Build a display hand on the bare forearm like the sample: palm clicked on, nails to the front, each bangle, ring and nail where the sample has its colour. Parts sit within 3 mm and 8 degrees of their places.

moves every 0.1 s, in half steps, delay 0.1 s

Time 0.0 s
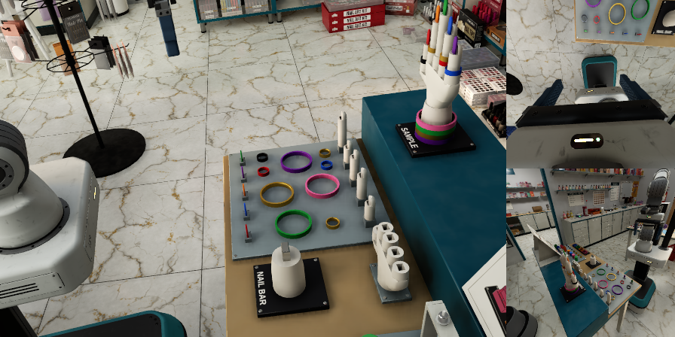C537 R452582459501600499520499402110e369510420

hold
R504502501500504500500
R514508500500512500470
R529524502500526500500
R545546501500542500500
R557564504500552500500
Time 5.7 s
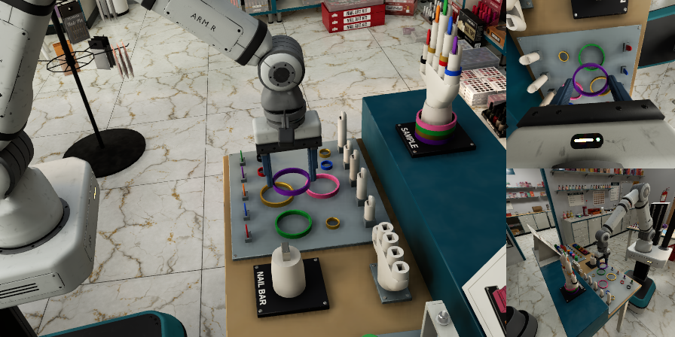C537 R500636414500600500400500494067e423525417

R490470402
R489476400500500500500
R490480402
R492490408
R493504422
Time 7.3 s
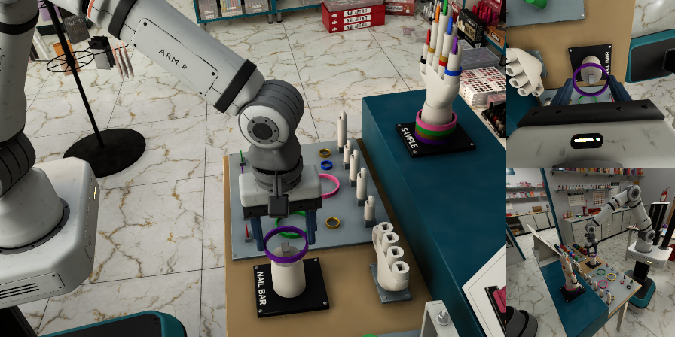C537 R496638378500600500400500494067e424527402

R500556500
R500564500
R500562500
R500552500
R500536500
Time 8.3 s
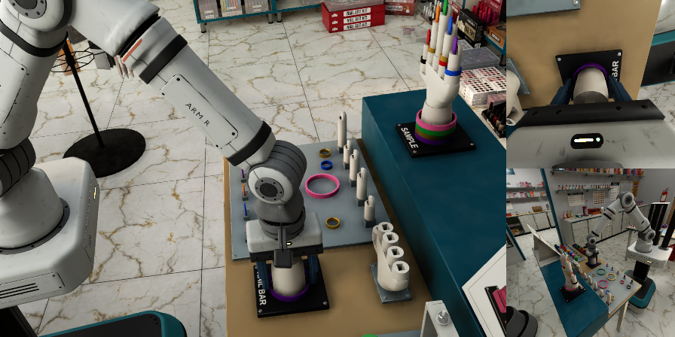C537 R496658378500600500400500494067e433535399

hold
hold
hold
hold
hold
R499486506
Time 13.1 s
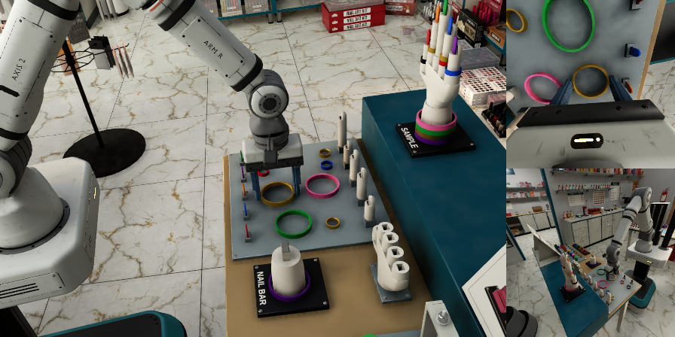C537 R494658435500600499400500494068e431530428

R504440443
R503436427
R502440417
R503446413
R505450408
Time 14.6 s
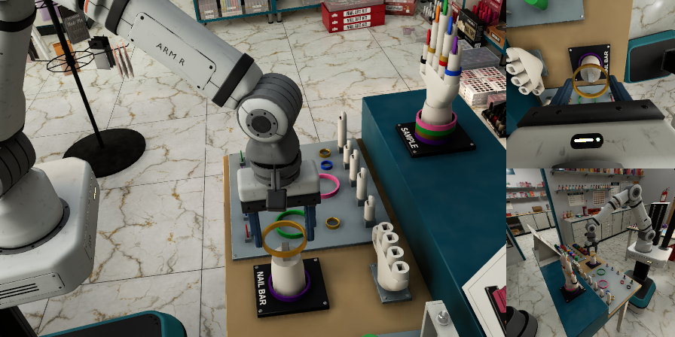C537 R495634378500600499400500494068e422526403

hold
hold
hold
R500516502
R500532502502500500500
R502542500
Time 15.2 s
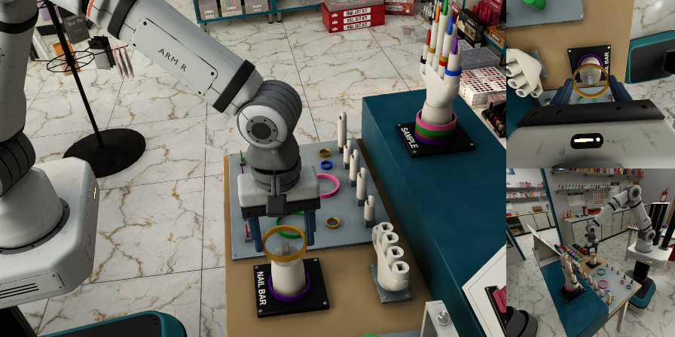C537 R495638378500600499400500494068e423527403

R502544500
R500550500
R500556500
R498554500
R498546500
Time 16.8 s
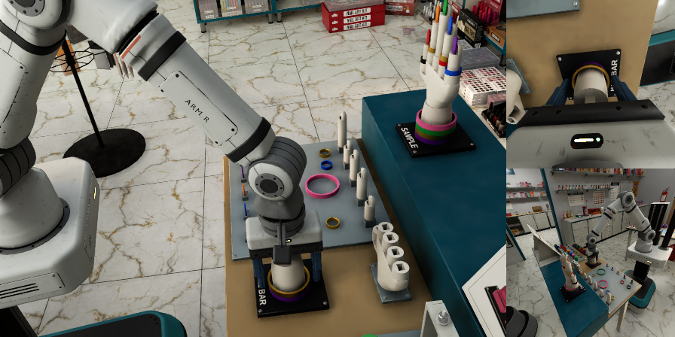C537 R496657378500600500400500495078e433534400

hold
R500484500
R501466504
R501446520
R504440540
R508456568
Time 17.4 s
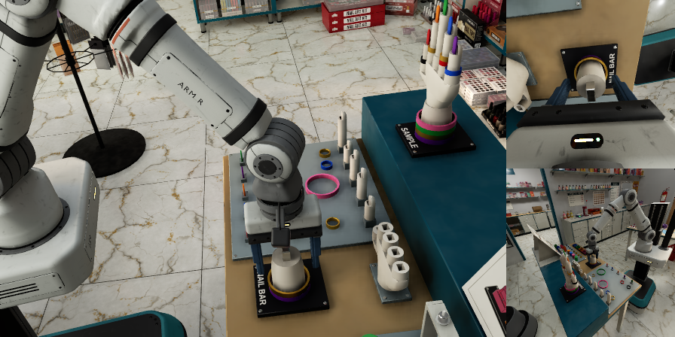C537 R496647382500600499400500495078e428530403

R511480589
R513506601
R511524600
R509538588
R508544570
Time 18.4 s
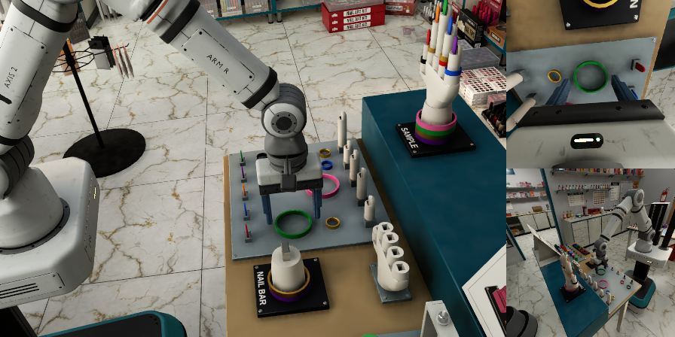C537 R500656413500600500400500495078e434532417

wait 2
R500508498
R500518498500498500500
R500520500
R500516500
hold
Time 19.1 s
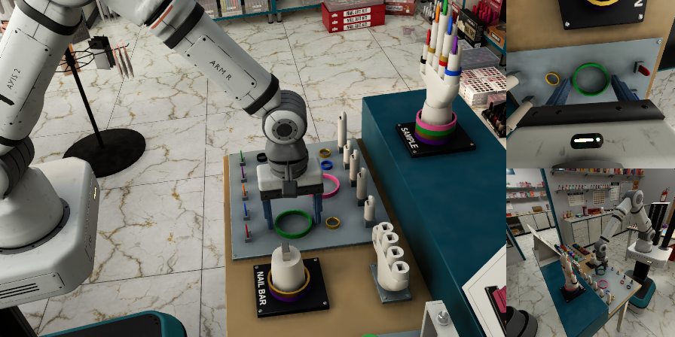C537 R500659413500600500400500494078e436534417

hold
hold
hold
R500500500
hold
hold
R500500500500500500485
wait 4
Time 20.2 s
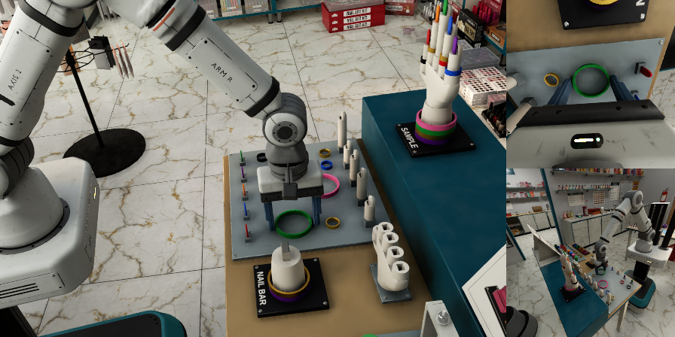C537 R500660413500600500400500494067e436534417

hold
hold
R500498500500500500496
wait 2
R500500500
R500494500
R500480500
R499456496
R499432490
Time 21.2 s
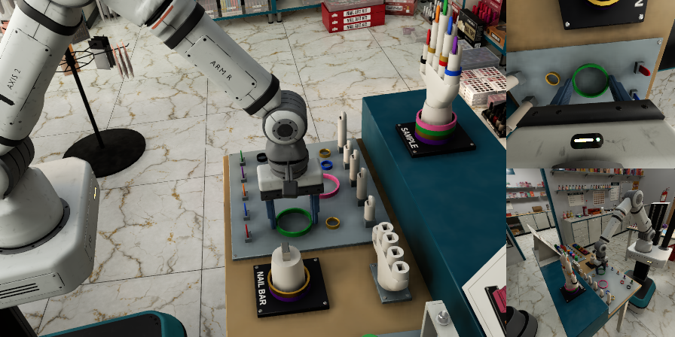C537 R500657413500600500400500494067e434532417

R497418478
R494416462
R494424442
R491438428
R490454417
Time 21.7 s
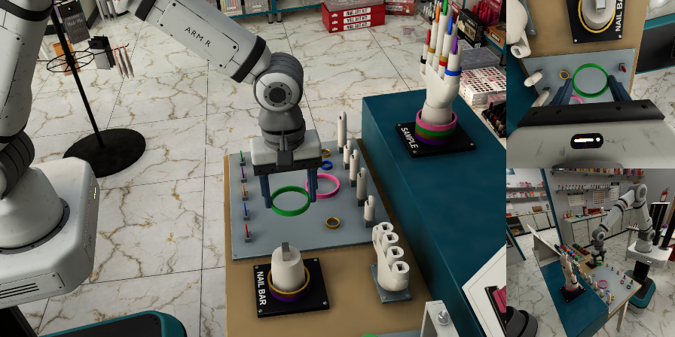C537 R499636403500600500400500494067e423525413

R489470409
R489488411
R490506421
R492518443
R495520468
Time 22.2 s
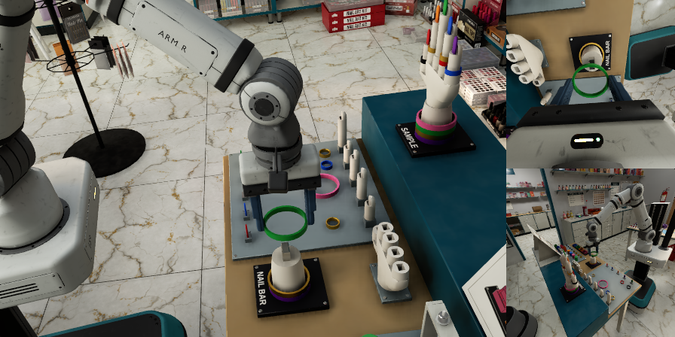C537 R496632380500600500400500494067e421525404

R498514488
R499508496
hold
hold
hold
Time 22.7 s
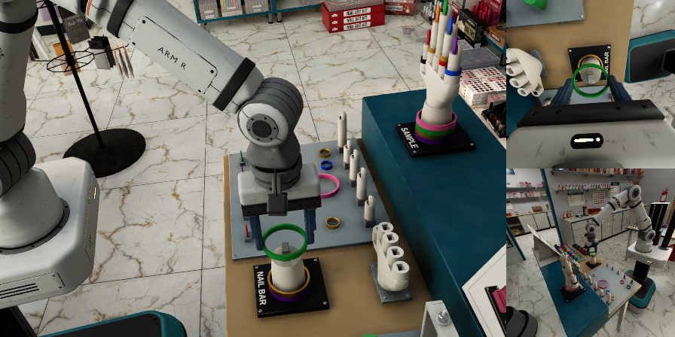C537 R496635378500600499400500494067e422526403

hold
R500514500
R500530500502500500500
R500546500
R500554500
R500560500
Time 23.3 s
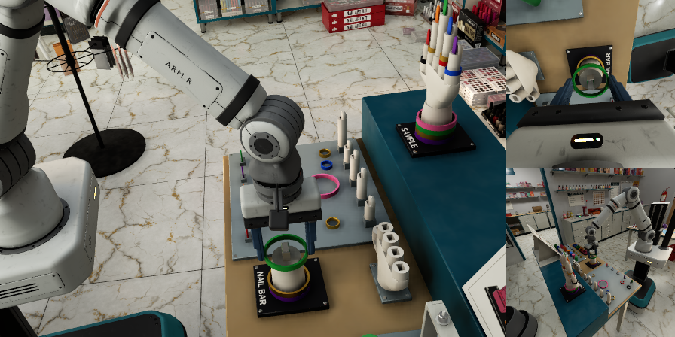C537 R496644378500600500400500494067e426529401

R500558500
R498546500
R500528500
R500512500
hold
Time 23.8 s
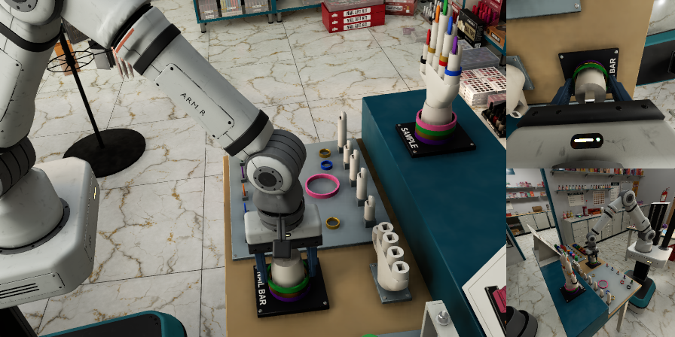C537 R496654378500600500400500494067e431533400

hold
R500500498500500500511
hold
R500500500
hold
hold
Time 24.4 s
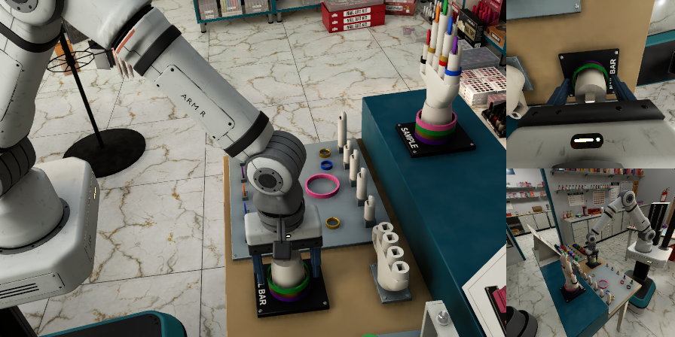C537 R496654378500600500400500494078e431533400

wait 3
R500484500
R501464504
R504438514500498498500
R510422529500494500503
R518424554500486500500
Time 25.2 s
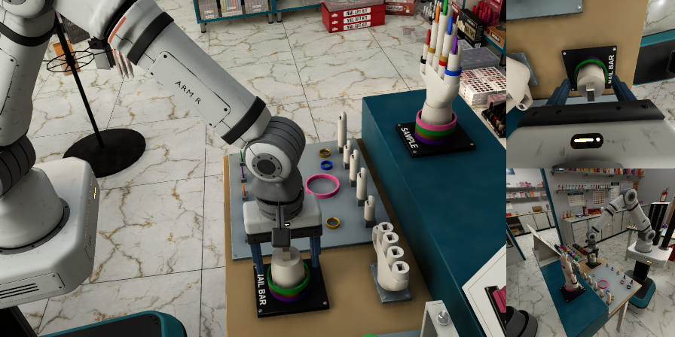C537 R496645379501600500400501493078e426528403

R525442575500480500500
R530468591500478500500
R532490596500478502500
R533510598500476500500
R533522598500476500500
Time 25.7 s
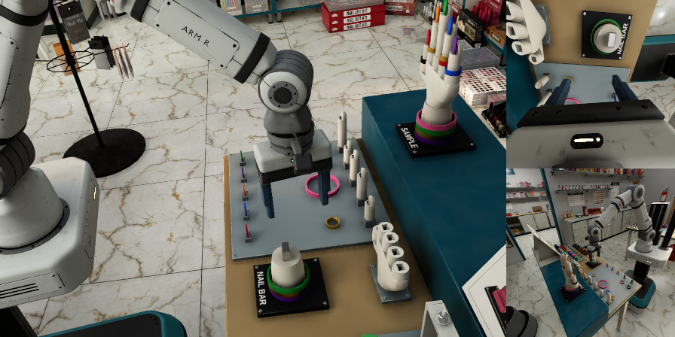C537 R504635401500600500403500474081e427527414

R532532596500476500500
R532540594500478500500
R530546591502478500500
R529548585502478500500
R525550575500482500500
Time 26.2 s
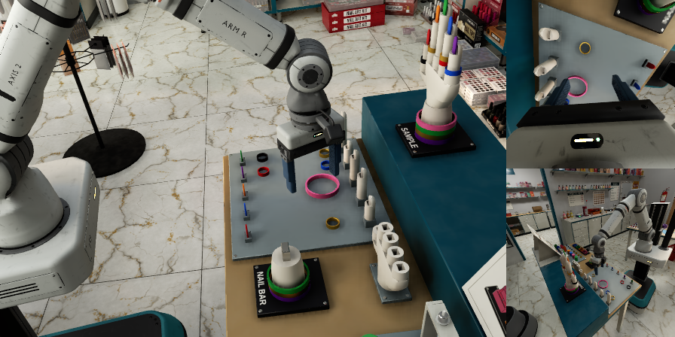C537 R513645427500600499411500454081e437535425

R522550564500486498500
R514540542502490498500
R507528521502494500500
R501514508500498500500
hold
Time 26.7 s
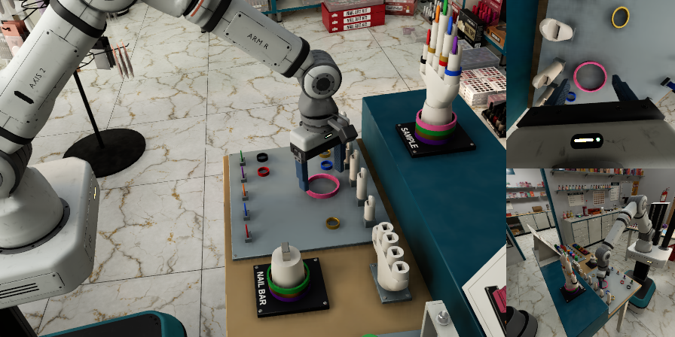C537 R517655439500600500416500445081e443542430

hold
hold
hold
hold
R500508498
R501516496
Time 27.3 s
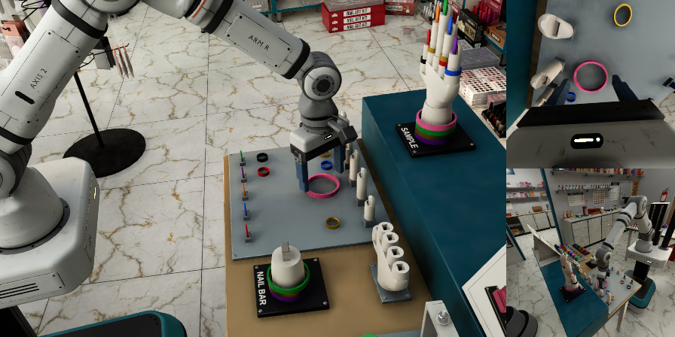C537 R517656439500600499416500445081e443542430

R502520498
R500516500
R498508500
hold
hold
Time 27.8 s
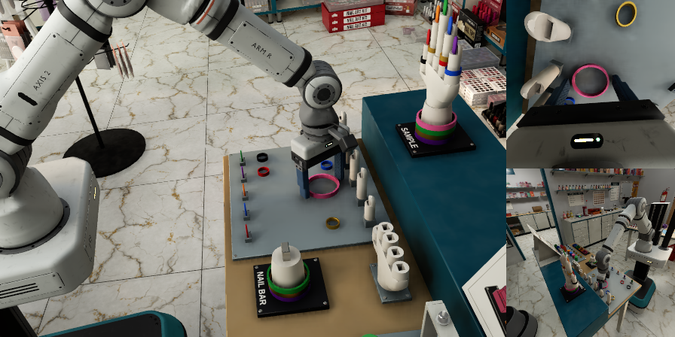C537 R517659439500600499416500445081e445543430

hold
hold
R500498500500500500482
hold
hold
R500500500
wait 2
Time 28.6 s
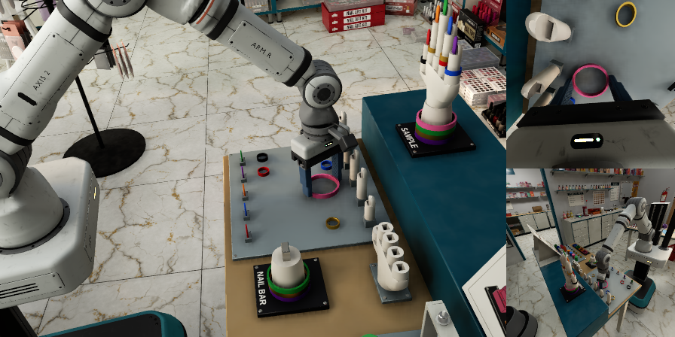C537 R517659439500600499416500445067e445543430

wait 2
R497486494
R494468485500504500500
R486448460500510500500
R478438436500516500500
R472438419500520500500
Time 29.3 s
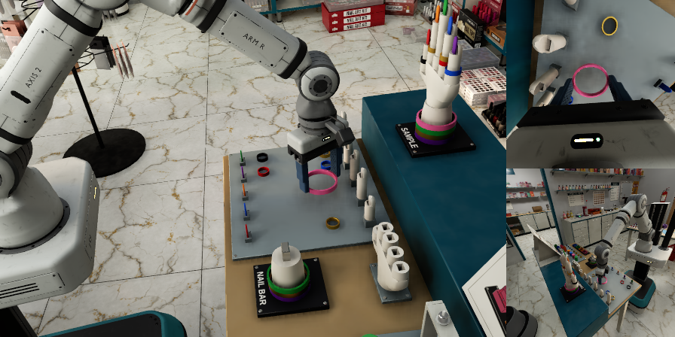C537 R514650431501600499413500451067e439537426

R469442412500522500500
R468448408500522502500
R468452406500522502500
R468458404500524500500
R467462402498524500500
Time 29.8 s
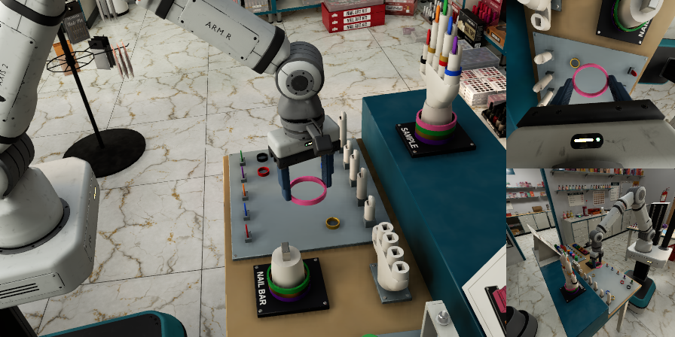C537 R505636406501600500404501470067e427528414

R467468400498524500500
R467476402500524500500
R468490408500522500500
R472504417498520500500
R482518446498514500500
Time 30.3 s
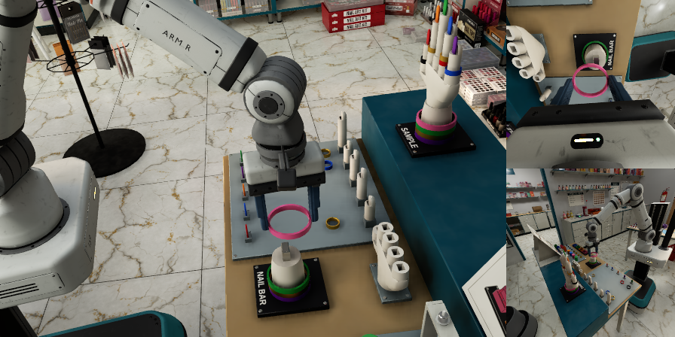C537 R497631381501600500400501491067e421525405

R492522475
R497516494
hold
hold
hold
hold
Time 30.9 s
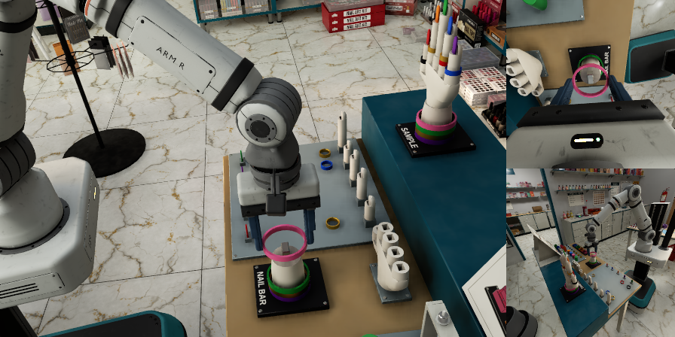C537 R495635378501600499400500494067e422526403

R500514500
R500528500500502500500
R500542500
R500546500
R500550500
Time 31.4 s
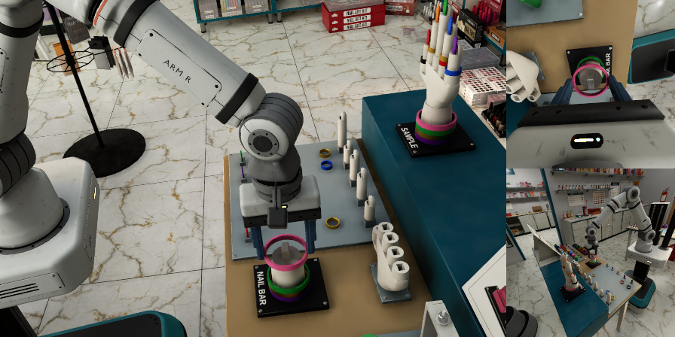C537 R496643378500600499400500495067e426528402

R500550498
R500538498
R498522500
R498510500
hold
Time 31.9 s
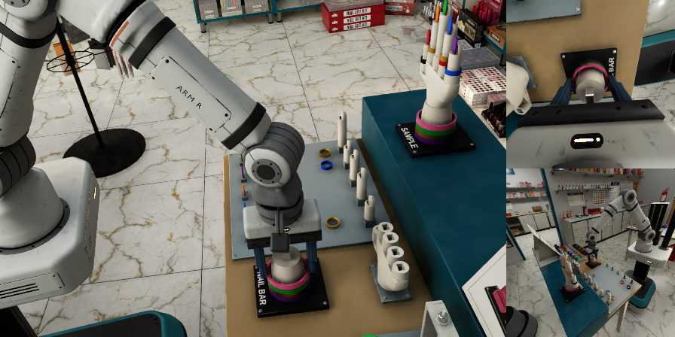C537 R495651377500600499400500495067e430532400

hold
R500502500500500500511
hold
hold
hold
hold
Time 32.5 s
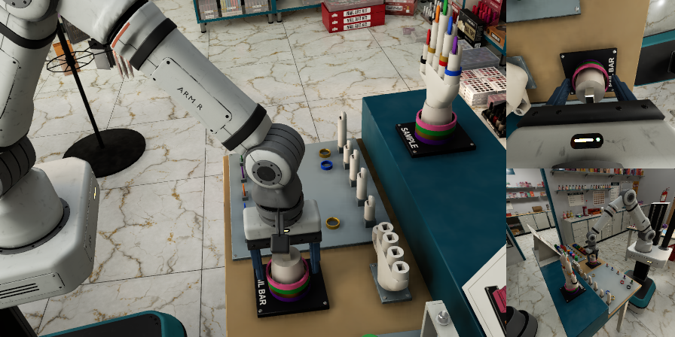C537 R495652377500600499400500495078e430532400

R500498500
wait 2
R500484500
R504464499
R512436500
R528418500500500500462
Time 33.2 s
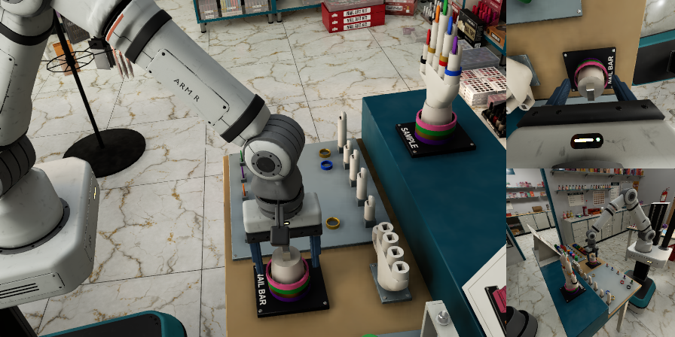C537 R497644377500600499400500495078e427529402

R554420498
R579438498
R597468500
R603490499
R605512497500498500500
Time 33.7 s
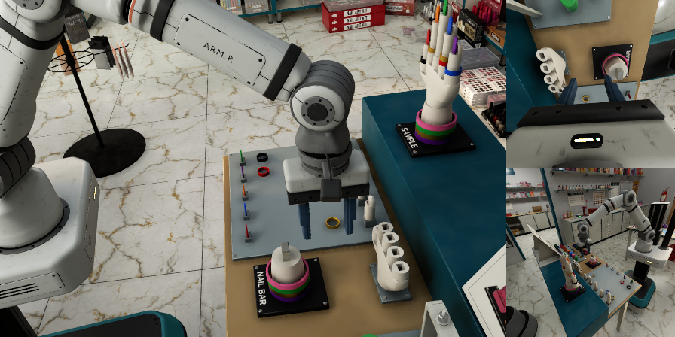C537 R518630377500600499400500495043e436536402

R601528497
R581540500
R557546500
R530540500
R510530499
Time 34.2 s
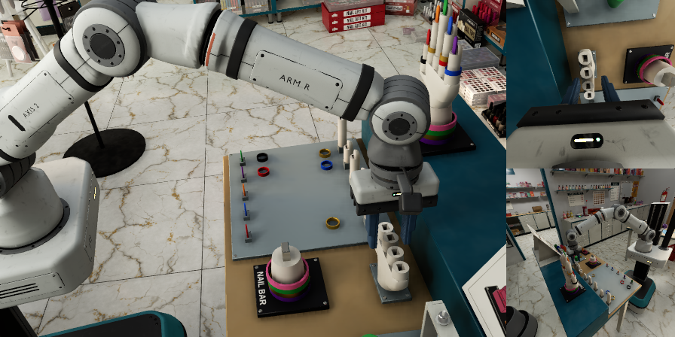C537 R537640376500600499400499494040e451555400

R500514500
hold
R500500500
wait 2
R502502500
R502502500500500500460
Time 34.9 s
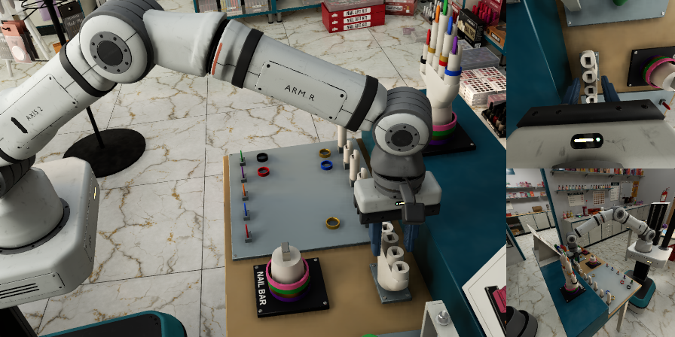C537 R537642376500600499400500494040e452555399

R502502500
hold
hold
hold
hold
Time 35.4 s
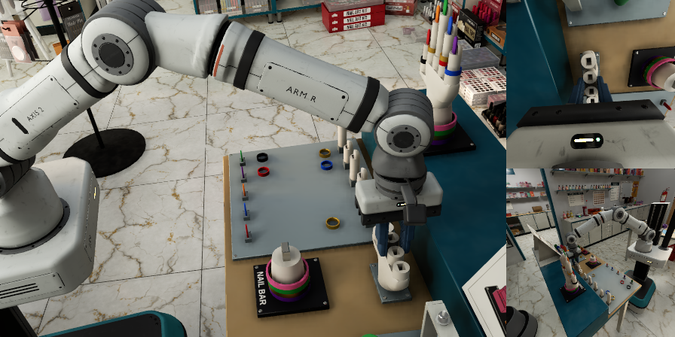C537 R537643376500600499400500494023e452556399

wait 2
R500486500
R496470501
R484454500
R468446501
R445438500
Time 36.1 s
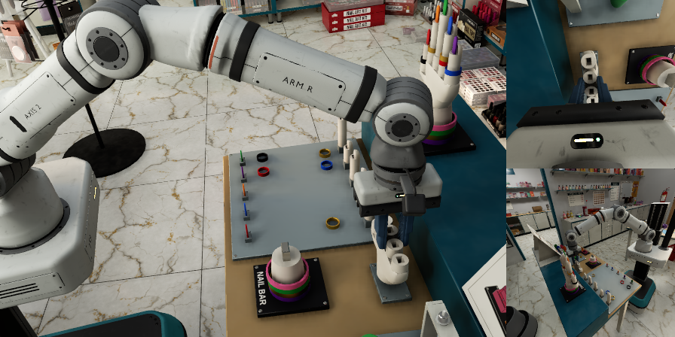C537 R535636376500600499400500494023e448550400

R425434501
R413434503
R410438503
R408446504
R405454502
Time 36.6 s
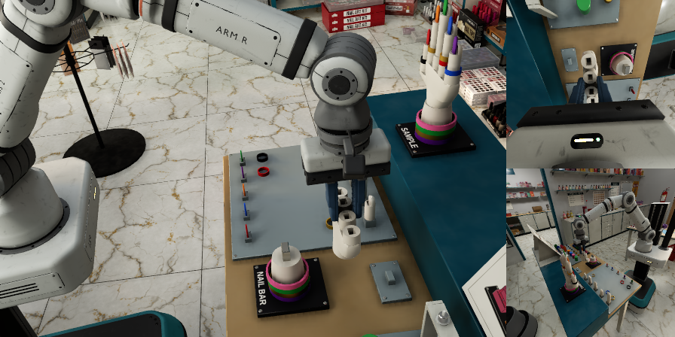C537 R514619377501600499400501494023e427529403

R413474501
R427494501
R456514502
R480520501
R494514501
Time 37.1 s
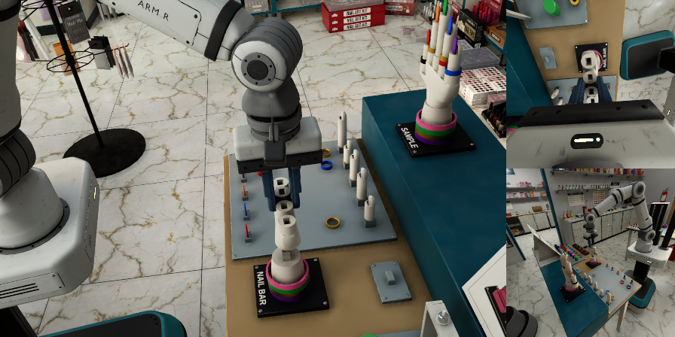C537 R496617378500600499400500494023e415522405

R500504500
R500500500
hold
hold
hold
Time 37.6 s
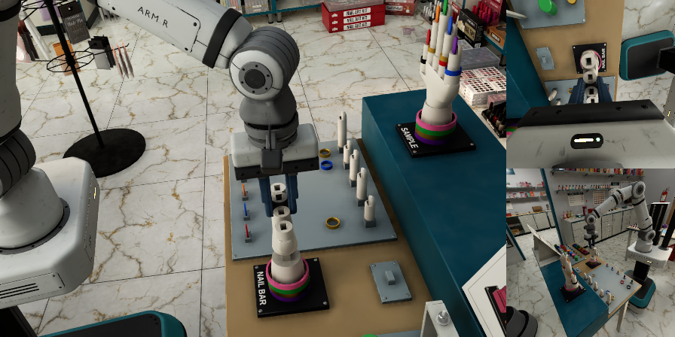C537 R495618378500600499400500494023e416522405

R500502500
R500506500500502500500
R500512500
R500514500
R498518500
R498520500
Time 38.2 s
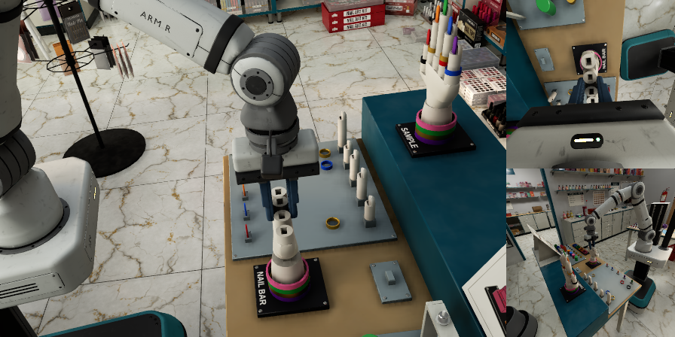C537 R496621378500600499400500495023e417522405

R500518500
R500514500
R500508500
hold
hold
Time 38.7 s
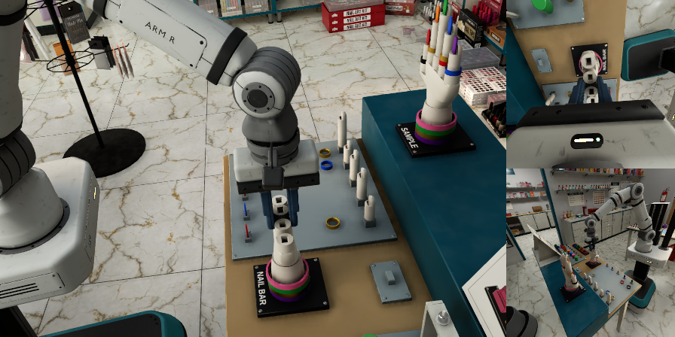C537 R495625378500600499400500495023e418523405

R500510500
R500518500
R500524500
R500530500
R500532500
R500532500
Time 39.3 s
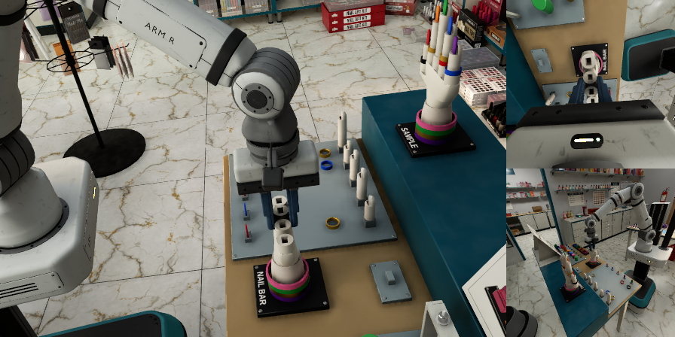C537 R495625378500600499400500495023e418523404

hold
hold
R500520500
R500508500
R500500500
R500496500
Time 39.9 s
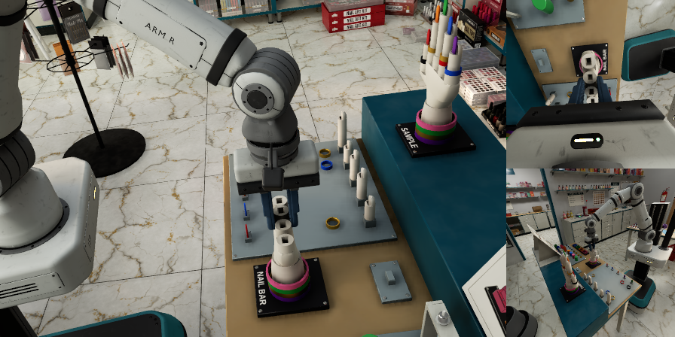C537 R496625378500600499400500495023e418523405

R500494500
hold
hold
R500494500500500500513
hold
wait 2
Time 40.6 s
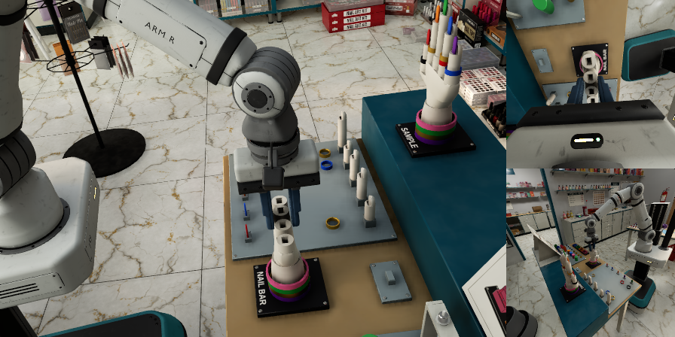C537 R496624378501600499400501495035e418523405

hold
hold
R498502500
hold
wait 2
R500482500
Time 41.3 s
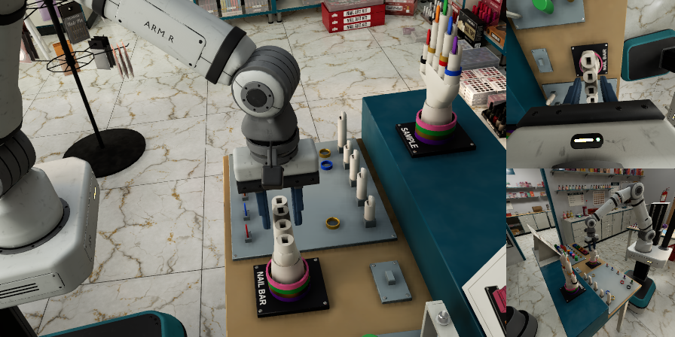C537 R495624378500600499400500495036e418523405

R505466503500500500497
R521456517
R541460532
R562484551
R576512562
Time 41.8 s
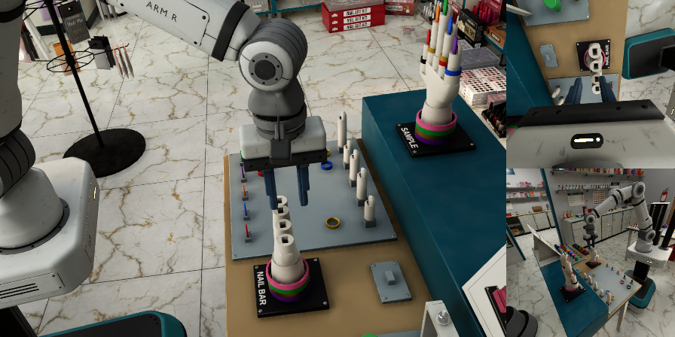C537 R502615383501600499400500495033e420524407

R580536565
R578550563
R572560560
R567566559
R562574553
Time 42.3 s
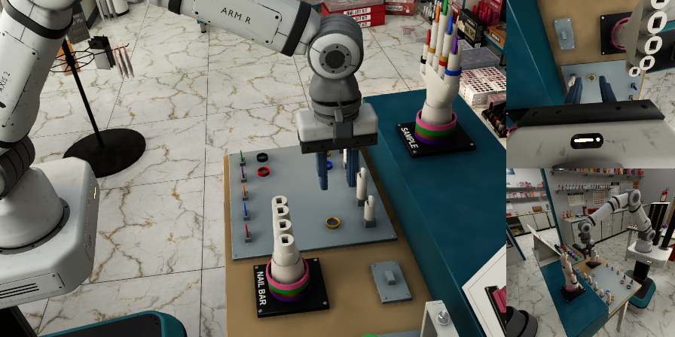C537 R522627399500600499400500495033e439537412

R557580546
R546584536
R532582528
R516562514
R507538505
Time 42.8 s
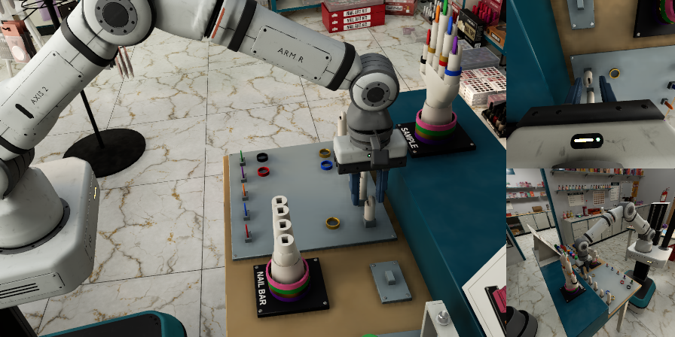C537 R535649410500600499400500495033e452552416

R500516502
hold
hold
hold
hold
R500502498500500502480
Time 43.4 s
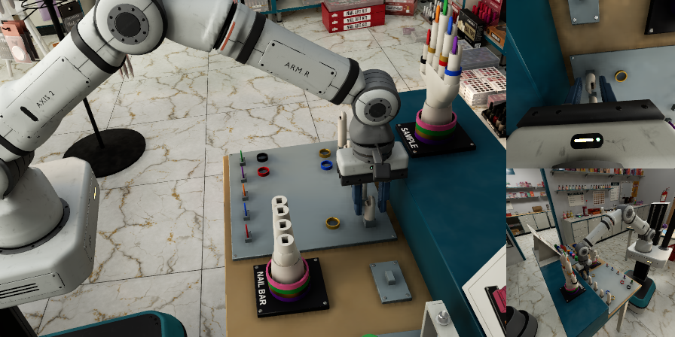C537 R535652410501600499400501495033e452552416

hold
hold
hold
hold
R500500500
R500500500500498500494
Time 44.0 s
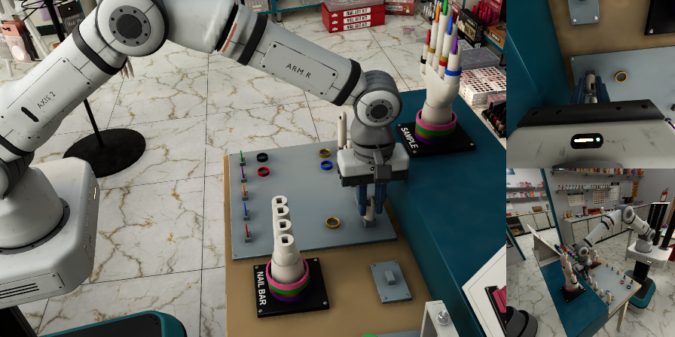C537 R535652410500600499400500495018e453553416

hold
hold
R500484500
R498468500
R495454497
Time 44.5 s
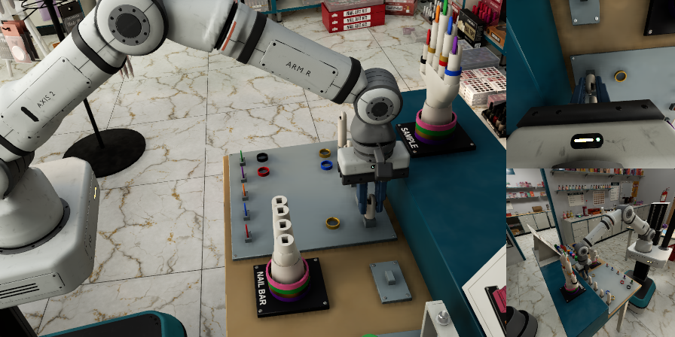C537 R535649410500600499400500494018e452552416

R490450489
R476442471
R457438454
R447434441
R444434437
